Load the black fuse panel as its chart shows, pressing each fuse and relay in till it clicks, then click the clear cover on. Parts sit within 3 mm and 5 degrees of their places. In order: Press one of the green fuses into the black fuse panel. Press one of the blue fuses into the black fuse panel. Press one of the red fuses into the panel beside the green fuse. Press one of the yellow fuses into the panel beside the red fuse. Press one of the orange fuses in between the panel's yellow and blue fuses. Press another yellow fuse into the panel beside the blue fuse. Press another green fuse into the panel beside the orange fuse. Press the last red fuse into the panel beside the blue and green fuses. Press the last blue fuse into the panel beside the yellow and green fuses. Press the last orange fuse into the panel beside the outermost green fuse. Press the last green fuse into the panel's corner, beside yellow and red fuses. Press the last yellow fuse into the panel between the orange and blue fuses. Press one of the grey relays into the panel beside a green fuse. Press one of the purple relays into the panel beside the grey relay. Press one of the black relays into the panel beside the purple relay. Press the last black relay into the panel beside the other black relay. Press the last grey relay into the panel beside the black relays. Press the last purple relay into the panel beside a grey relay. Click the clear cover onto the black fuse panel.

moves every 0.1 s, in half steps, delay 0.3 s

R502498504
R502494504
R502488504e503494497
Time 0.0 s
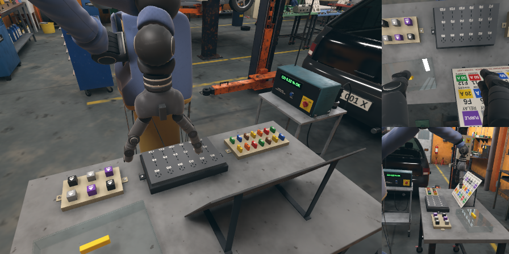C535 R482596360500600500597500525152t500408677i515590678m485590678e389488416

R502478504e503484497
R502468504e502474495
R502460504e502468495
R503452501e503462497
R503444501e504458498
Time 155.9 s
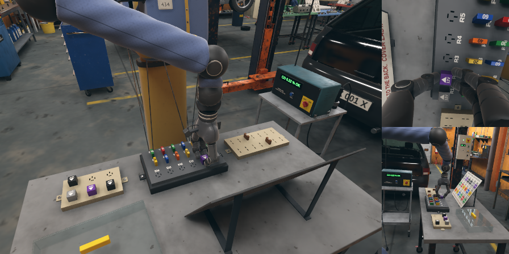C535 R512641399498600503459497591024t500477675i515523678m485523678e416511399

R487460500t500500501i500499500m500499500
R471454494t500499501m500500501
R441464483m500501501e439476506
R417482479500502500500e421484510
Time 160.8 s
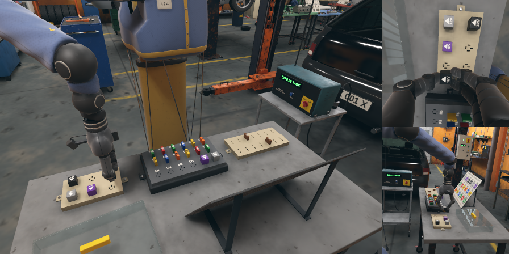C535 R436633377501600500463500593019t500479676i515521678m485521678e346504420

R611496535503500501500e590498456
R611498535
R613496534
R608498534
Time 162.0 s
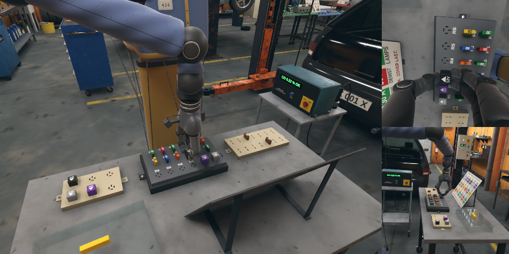C535 R500629395499600502463498593019t500479676i515521677m485521678e400503401

R501508502
hold
hold
R502498504
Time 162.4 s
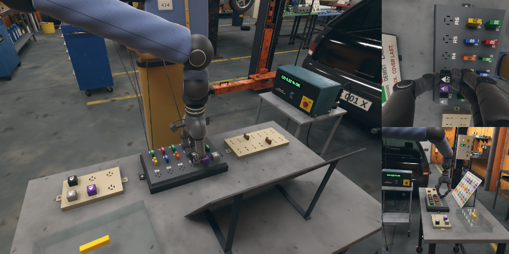C535 R503634396499600502463498593019t500479676i515521677m485521678e405506400

hold
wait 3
R499506503501498502500
R498514501
R498514501
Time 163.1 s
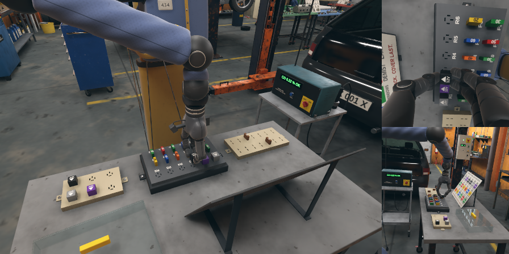C535 R503634396500600502463498593019t500479676i515521677m485521678e405507400

R499510503
R500508504
R502510504
hold
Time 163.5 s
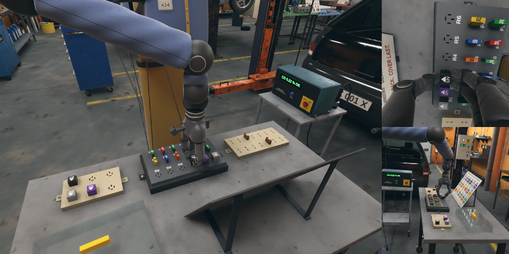C535 R502637395499600503462497593019t500479676i515521677m485521678e405508400

hold
hold
R501508502
R501514502e504508498
R500520504e504510498
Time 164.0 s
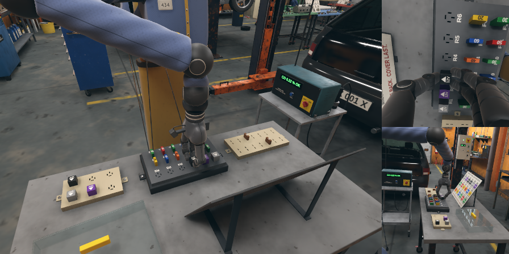C535 R503639396499600502462497593019t500479676i515521677m485521678e406509400

R500522504
R499522503
hold
hold
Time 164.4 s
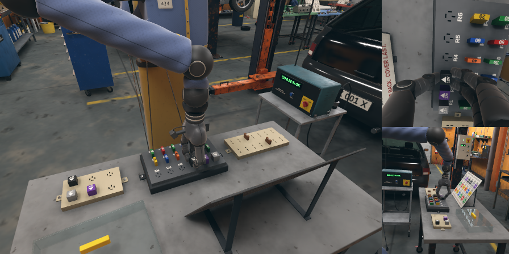C535 R503640396499600502462497593019t500479675i515521677m485521677e406509400

R500506504t500521491i500484494m500483494
R500500504t500507498i500494499m500494499
R500498504t500499500i500501500m500501500
Rt500498500i500502500m500502500
R502496504t500498500i500503500m500503500
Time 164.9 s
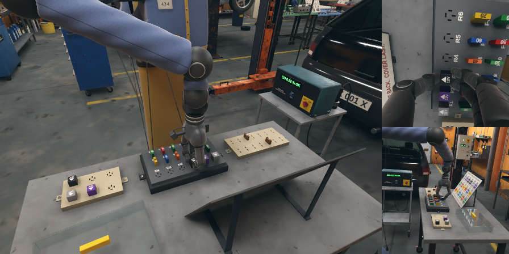C535 R503641395499600502462497593019t500479675i515521677m485521677e406510400

R502492504t500498500i500503500m500503500
R502480504
R496468502t500501500i500498500m500499500
R482458499
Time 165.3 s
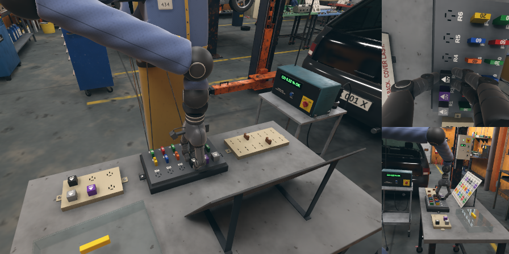C535 R503640396499600503462497593026t500476676i515524677m485524678e406510400

R463456497t500499500i500499500m500499500
R430468492i500501500
R404482487m500501500e412486519
R390492487500500500500t500499500e399490525
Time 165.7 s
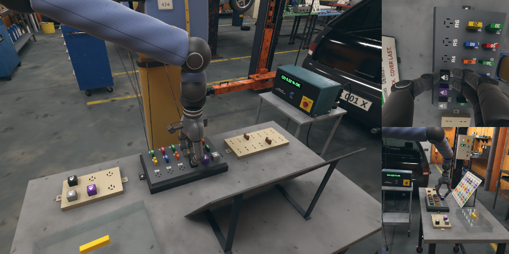C535 R500634395499600502462498593025t500476676i515523677m485524678e403507400

R390496487e401496528
R390498487498500501500t500499501i500501501e401502533
R390498487e402502536
R389498488e404500540
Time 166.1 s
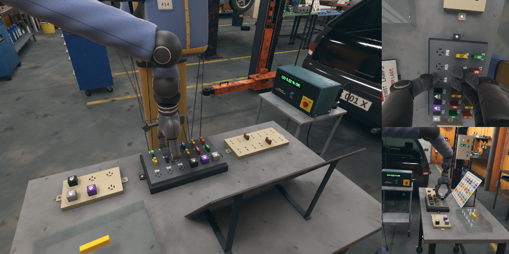C535 R479631392499600502462498593028t500474676i515524677m485525678e385503404

R390496487
R390498487
R392496486498502501500
R392496486e412502554
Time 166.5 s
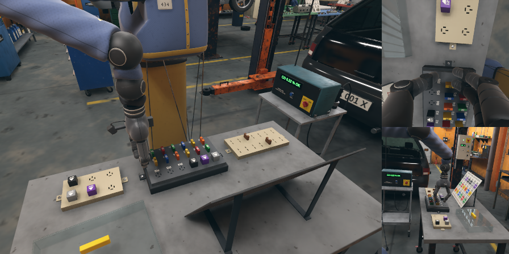C535 R456631388499600501462499593029t500473677i515526678m485525678e364502411

R390498487e418504556
R390496487e424506555
R392496486498500501500e426510559
R397498486e434508557
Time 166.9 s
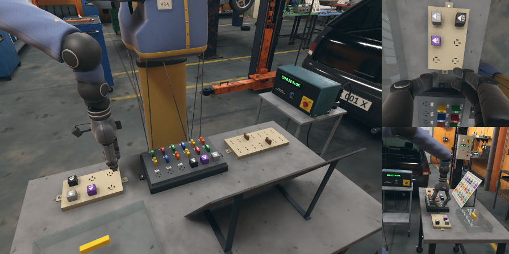C535 R432631385500600501463499593029t500473677i515526678m485525678e344503422

R405506491e444514550
R425508491
R444518493
R466522498
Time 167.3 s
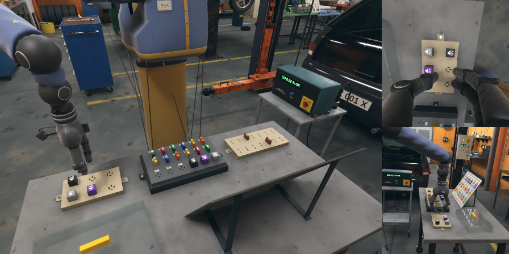C535 R409631381500600500463500593029t500473677i515526678m485525678e327504435

R485520500
R495514503
R499508503
hold
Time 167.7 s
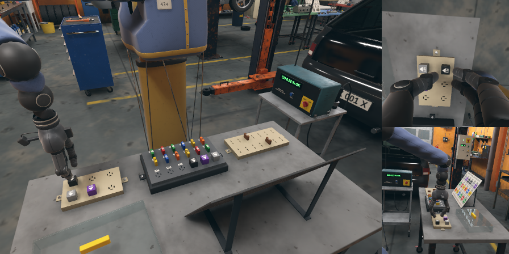C535 R399635380500600500463500593029t500473677i515526678m485525678e321507441

hold
hold
hold
hold
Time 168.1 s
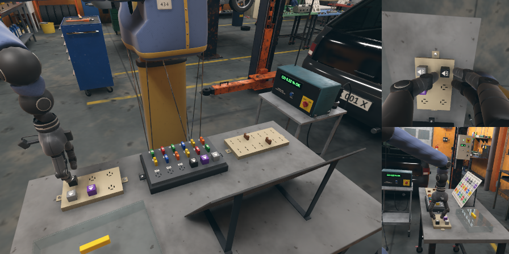C535 R398638380500600500463500593029t500473677i515526678m485525678e321507441

hold
hold
R503496503
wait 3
R503508503
R503518503
R503528503
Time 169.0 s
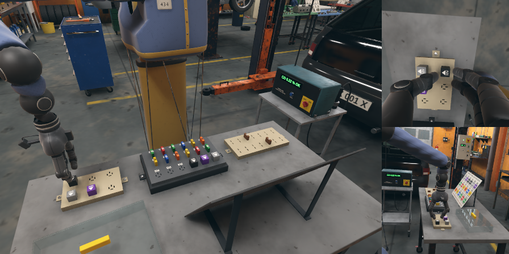C535 R398638380500600500463500593029t500473677i515526678m485525678e321507440

R502530504
R501526502
R501518502t500505500i500495500m500497501
R501508502t500506500i500494500m500496501
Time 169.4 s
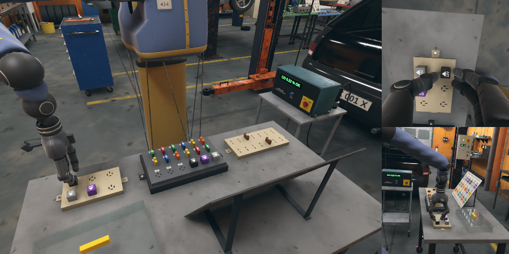C535 R399641380500600500463500593029t500473677i515526678m485525678e322509439

R502502504t500506500i500494500m500495500
Rt500500499i500499499m500494499e504498498
Rt500511496i500491497m500491497
Rt500523490i500483493m500484493
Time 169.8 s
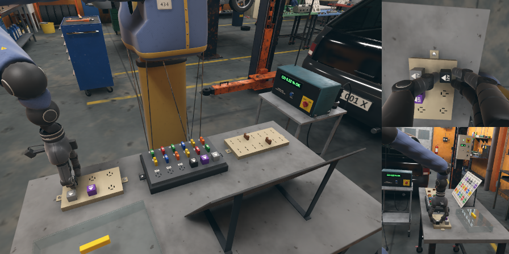C535 R399646380500600500463500593023t500477677i515523679m485523679e323510438

Rt500531485i500477490m500478490
R501496502
R501488502t500526488i500479492m500481493
R501476502t500520492i500483494m500485495
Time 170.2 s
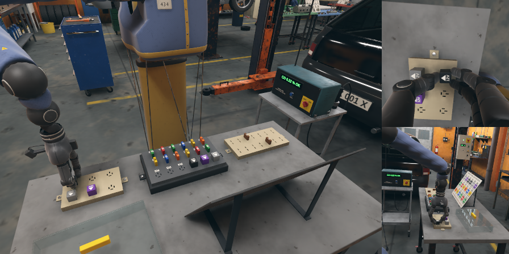C535 R399647380500600500463500593019t500478676i515521678m485520678e323510438

R501456502t500519492m500486495
R506438504
R532426507
R562428511t500522491i500481493m500483494e523476478
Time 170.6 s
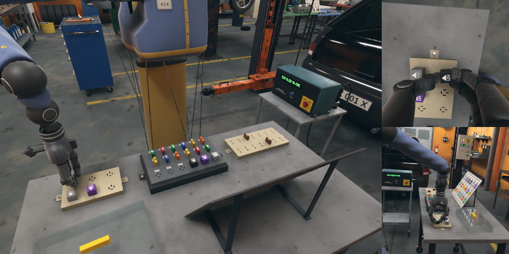C535 R399645380500600500463500593018t500480676i515521678m485520678e323509438

R589448512t500525489i500479492m500481493e550474455
R605472513t500528486i500476490m500479491e563482445
R612490514503500501500t500525488i500478491m500481492e574488437
R613496516t500518492i500481492m500490496
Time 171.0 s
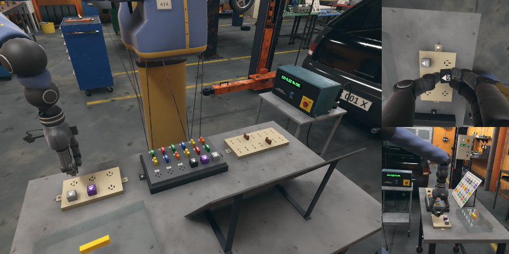C535 R405631381500600500463501593018t500480676i515521678m485520678e323505438

R613496516t500517493i500476491m500499500
R610498518t500515493i500477491m500500501
R610496518502500499500e584498448
R611496517e589496450
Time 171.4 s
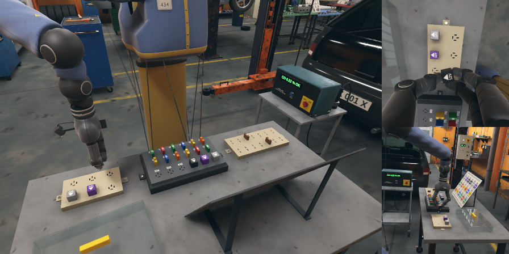C535 R428628383499600501463499593011t500483675i515523678m485510674e339502426

R613496516e593498453
R611498517t500517492i500476490m500498499e593504457
R610496515t500518492i500475490m500497499e592504462
R609498516502500499500e590508465
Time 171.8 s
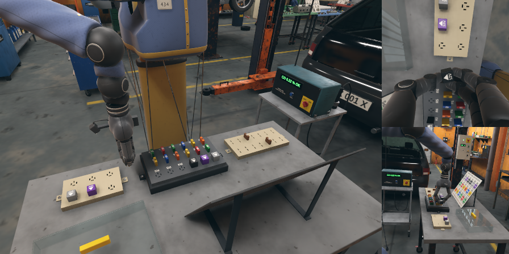C535 R451628386499600501463498593011t500483675i515523678m485511675e357501414

R603496514e588508471
R597498515e583508475
R577506513e569510482
R558512511i500474489m500498500
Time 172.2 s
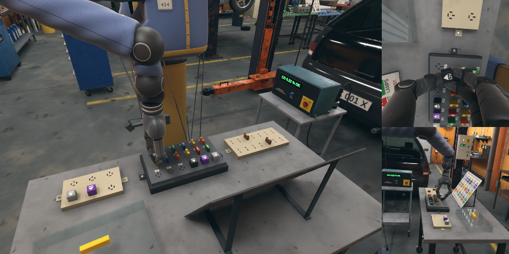C535 R474628389499600502463498593011t500483675i515523678m485511675e378501406

R532522507t500520491i500473488m500497499
R511522504
R500516504
R499508503t500519491
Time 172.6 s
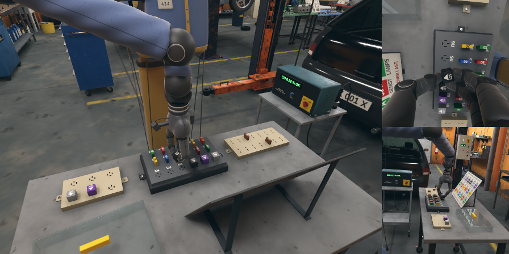C535 R491630392498600503463497593011t500483675i515523678m485511675e394502402

hold
hold
Rm500498500
hold
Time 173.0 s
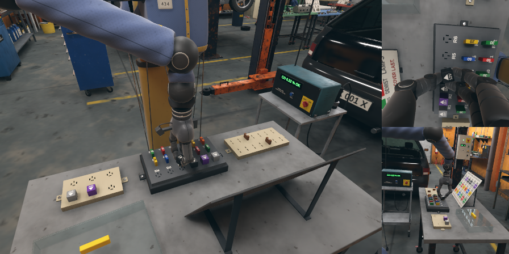C535 R493634392499600502463497593011t500483675i515523678m485511675e396505401

hold
hold
hold
R503498501502512504500i500472487
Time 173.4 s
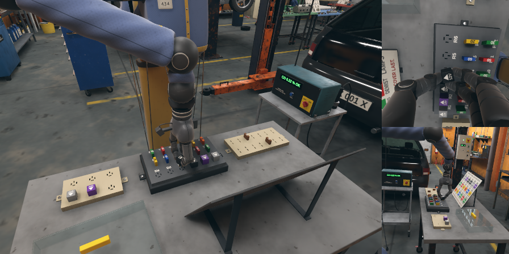C535 R493634392499600502463497593011t500483675i515523678m485511675e396505401

R506498499504526505500
R508500498505532506500
R505500497506530508500t500521490i500471486
R504498500505522506500t500523488i500469485m500496498e522496496
R504496500503514503500t500523489m500496499
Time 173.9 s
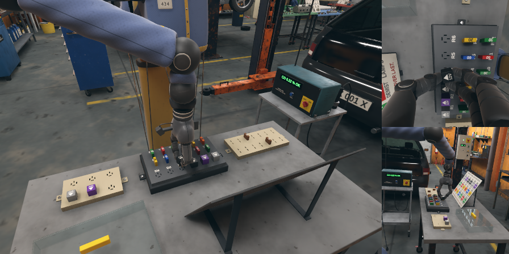C535 R493634391498600504472495596011t500483675i515522678m485511675e397506401

Re506494499
hold
hold
hold
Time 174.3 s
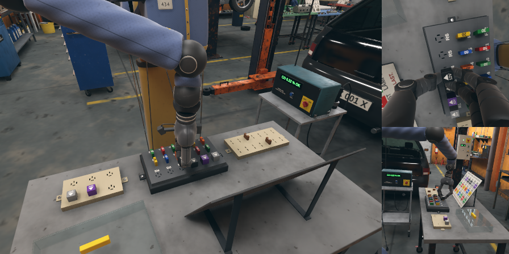C535 R494634391495599509489491599011t500484675i515522678m485511675e401506400

hold
R502504504
R502510504
R501512502
R501508502
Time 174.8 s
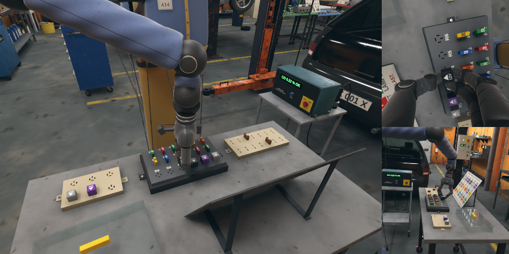C535 R494634391495599509489491599011t500483675i515522678m485511675e402505400

R499508503i500468484m500497499
R500510504
R502506504499500498500
hold
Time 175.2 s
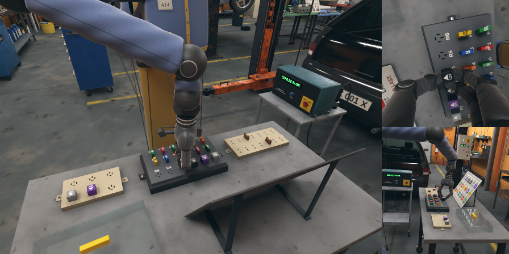C535 R494637390494599509490491599011t500483675i515522678m485511675e402507400

hold
R502508504
R502514504m500498500
R502520504
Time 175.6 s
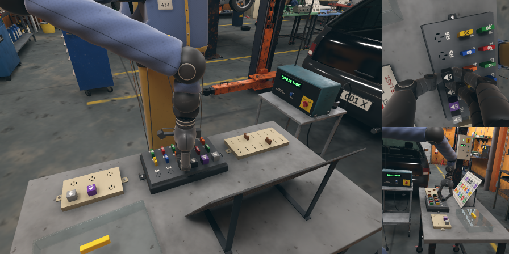C535 R494638390495600509489491599011t500483675i515522678m485511675e402508400

R502522504
R503522505t500524488i500475491m500489495
R503520505
hold
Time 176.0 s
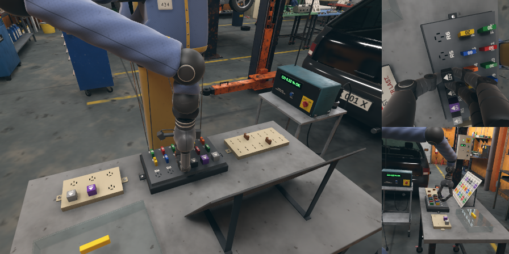C535 R494639390496600509489491599010t500484675i515522678m485510675e402509400

hold
R503516505
R503520505
hold
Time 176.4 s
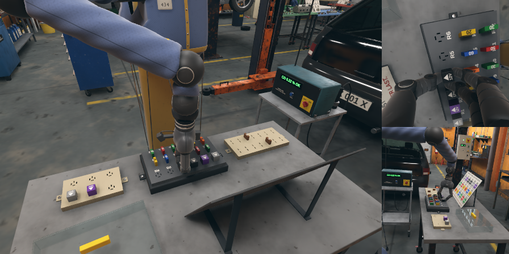C535 R493640390496599509489490599010t500484674i515523678m485509674e402509400

hold
R504508505t500518492i500480494m500492497
R505500506t500506498i500493498m500497499e508494498
R505498506t500499500i500501500m500501500e508492498
R504496505t500498500i500502500m500502500e504502500
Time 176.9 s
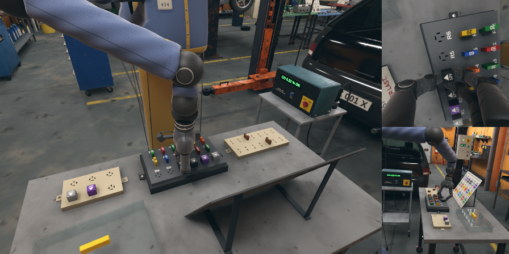C535 R493641390496599509489490599009t500484674i515523678m485509674e401510400

R503496505t500497500i500502500m500503500e504504498
R503492507t500496500i500503499m500505500
R503480505t500492501i500504499m500514503
R500472504t500495501i500501500m500515504
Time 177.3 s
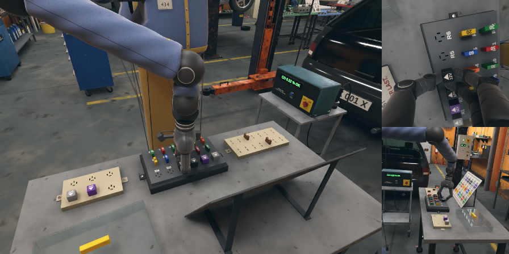C535 R494640390496599509489491599013t500482675i515526679m485510674e402508400

R487456500498500501500t500498501i500497500m500515504
R464454494498496501500m500507502
R433466483497494499500t500499501m500500501
R407482475497492499500
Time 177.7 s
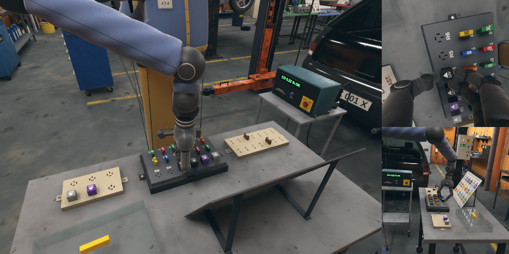C535 R494637390495600508489491599027t500475675i515529678m485520676e401506400

R393494473499492498500e408492525
R392496471499490498500t500499500e410488529
R394498472497490499500
R397496473497492499500t500499500
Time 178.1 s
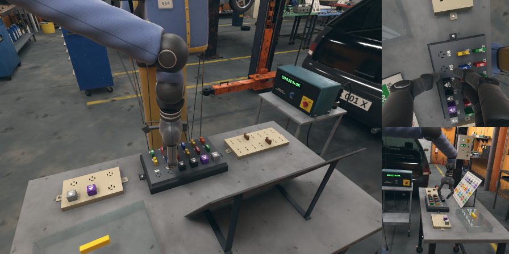C535 R481631387496600506485493599028t500475676i515526678m485525678e388502403

R395496473497492499500m500501500
R393498473496490500500e416500539
R394498472496490500500e425498539
R394496472497492499500e423502542
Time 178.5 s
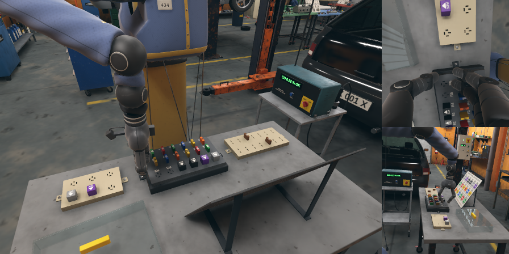C535 R458630380497600505478494597029t500474676i515525678m485525678e368500410

R393496473497492499500e425506543
R393498473497490499500e429502546
R398502474497490499500
R409502476496492500500
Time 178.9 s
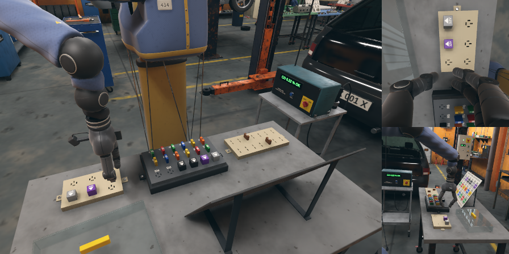C535 R435630373498600503472497596029t500473676i515525678m485525678e350500418

R429506480496494500500
R448520489498496501500
R468524493498498501500
R486522498
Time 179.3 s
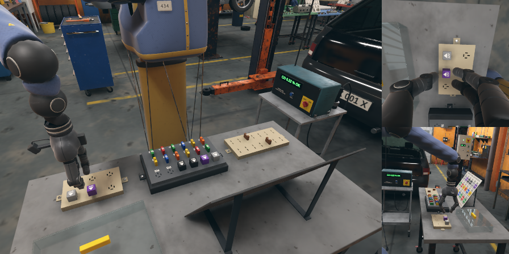C535 R413631367500600501465499594030t500473676i515525678m485526678e336501428

R496514502
R501506502
R501500502
R502498504500500500500
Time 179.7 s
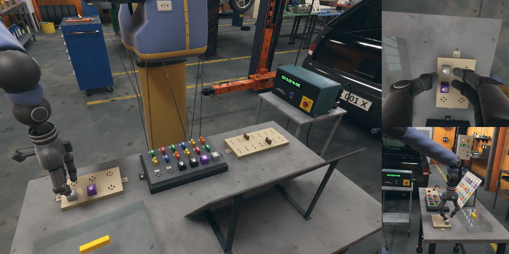C535 R405636364500600500463500593030t500473676i515525678m485526678e332504430

hold
R501498502
hold
hold
hold
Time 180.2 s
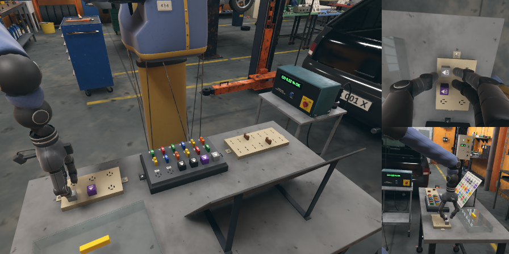C535 R405638364500600500463500593030t500473676i515525678m485526678e333505430

R500506504
R499518503
R499528503
R499530503
R502524504
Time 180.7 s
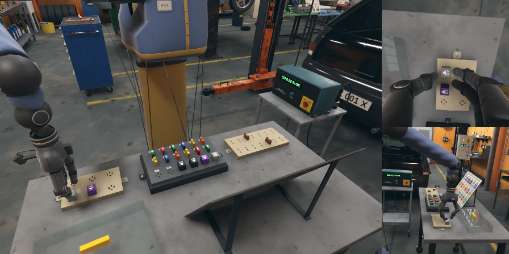C535 R405638364500600500463500593030t500473676i515525678m485526678e333505430

R502518504t500504500i500496500m500496500
R502510504m500495500
Rt500505500i500496500m500495500
Rt500499500i500496500m500499500
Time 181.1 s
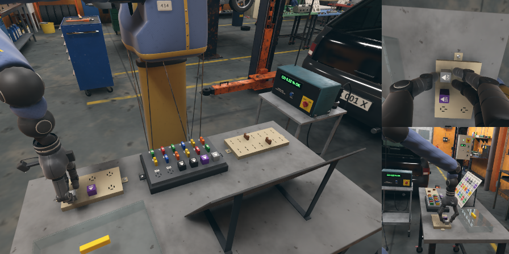C535 R404645364500600500463500593030t500473676i515525678m485526678e334508429

R501498502t500510497i500493498m500493498
Rt500521491i500485494m500484494
Rt500529486i500479491m500478491
R502496504
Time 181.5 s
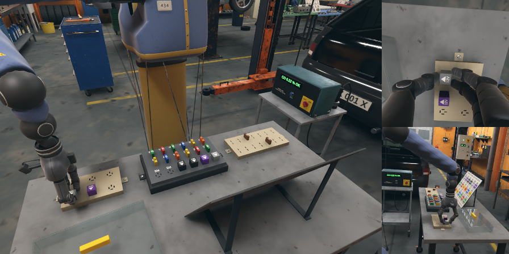C535 R404647364500600500463500593023t500476677i515522678m485522678e334508429

R502488504t500528487i500478491m500477491
R502476504
R503456503
R506438504e493478508
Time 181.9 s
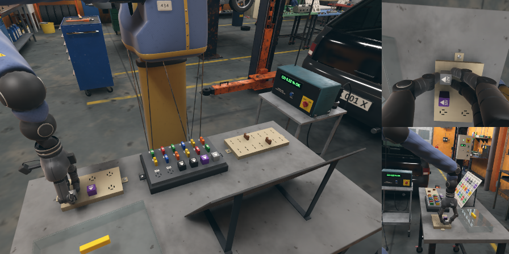C535 R404647364500600500463500593019t500479675i515521677m485521678e334508429

R529426511e505472497
R555424519e518476487
R584444525e538478472
R598476532e551490463
